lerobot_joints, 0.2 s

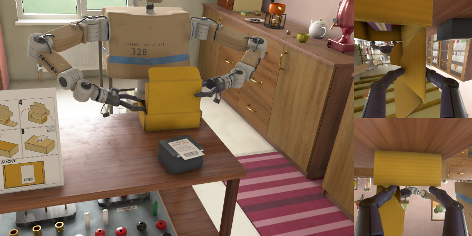R joints 88 54 -109 95 -9 44 -26, 417 -128 884, -2 95 -32, -100 -2 1, 70, tips 0 -44 146, 0 43 147. L joints 82 49 -101 98 8 23 -12, 493 73 956, 29 -95 -9, 96 30 -1, 36, tips 0 26 146, 0 -27 147. Torso joints 390. Base. Camera 1732 -436 1497, -84 30 -44, 31 95 6
{"right_j1.pos": 88.1, "right_j2.pos": 53.5, "right_j3.pos": -108.9, "right_j4.pos": 95.5, "right_j5.pos": -9.1, "right_j6.pos": 43.7, "right_j7.pos": -26.4, "right_grip.pos": 56, "right_thumb_x.pos": 0.0, "right_thumb_y.pos": -43.9, "right_thumb_z.pos": 146.1, "right_index_x.pos": 0.0, "right_index_y.pos": 42.9, "right_index_z.pos": 146.8, "left_j1.pos": 82.2, "left_j2.pos": 48.7, "left_j3.pos": -100.6, "left_j4.pos": 98.1, "left_j5.pos": 7.7, "left_j6.pos": 22.7, "left_j7.pos": -12.4, "left_grip.pos": 28, "left_thumb_x.pos": 0.0, "left_thumb_y.pos": 25.8, "left_thumb_z.pos": 146.1, "left_index_x.pos": 0.0, "left_index_y.pos": -26.5, "left_index_z.pos": 146.9, "t1.pos": 389.9, "forward.pos": 0.0, "left.pos": 0.0, "turn_left.pos": 0.0}

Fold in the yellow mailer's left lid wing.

{"right_j1.pos": 87.8, "right_j2.pos": 52.9, "right_j3.pos": -109.9, "right_j4.pos": 95.3, "right_j5.pos": -9.5, "right_j6.pos": 42.5, "right_j7.pos": -28.2, "right_grip.pos": 55, "right_thumb_x.pos": 0.0, "right_thumb_y.pos": -45.3, "right_thumb_z.pos": 146.2, "right_index_x.pos": 0.0, "right_index_y.pos": 41.2, "right_index_z.pos": 147.1, "left_j1.pos": 81.4, "left_j2.pos": 52.4, "left_j3.pos": -100.6, "left_j4.pos": 101.9, "left_j5.pos": 8.4, "left_j6.pos": 19.7, "left_j7.pos": -13.2, "left_grip.pos": 16, "left_thumb_x.pos": 0.0, "left_thumb_y.pos": 19.6, "left_thumb_z.pos": 144.5, "left_index_x.pos": 0.0, "left_index_y.pos": -15.8, "left_index_z.pos": 144.3, "t1.pos": 389.1, "forward.pos": 0.0, "left.pos": 0.0, "turn_left.pos": 0.0}
